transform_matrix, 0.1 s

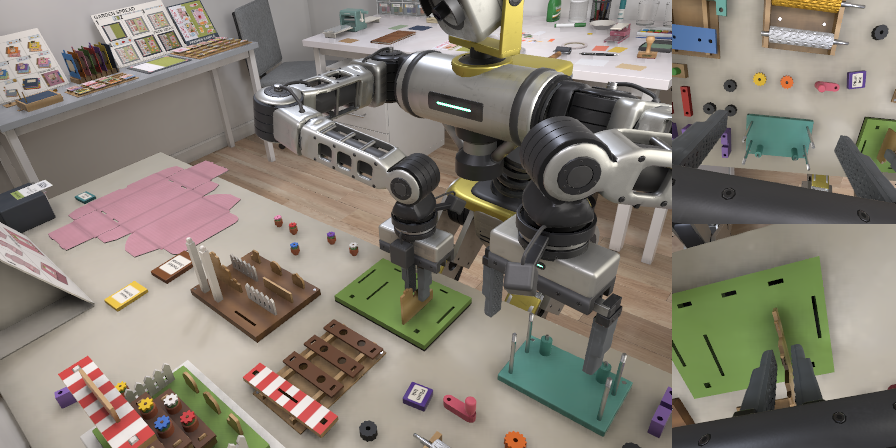R 309 89 62, 0 0 -100, -12 99 0, 16. L 380 344 197, 0 0 -100, 0 -100 0, 110. Base. Camera 770 544 617, -48 -69 -54, -77 63 -12
right matrix: -0.993 -0.122 -0.001 0.309 -0.122 0.993 0.000 0.089 0.001 0.000 -1.000 0.062; gripper: 0.016
left matrix: 1.000 0.000 0.000 0.380 0.000 -1.000 0.000 0.344 0.000 0.000 -1.000 0.197; gripper: 0.110
base: 0.000 0.000 0.000

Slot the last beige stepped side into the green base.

right matrix: -0.992 -0.122 -0.003 0.312 -0.122 0.992 0.000 0.084 0.003 0.000 -1.000 0.108
left matrix: 1.000 0.000 -0.001 0.380 0.000 -1.000 0.000 0.344 -0.001 0.000 -1.000 0.198
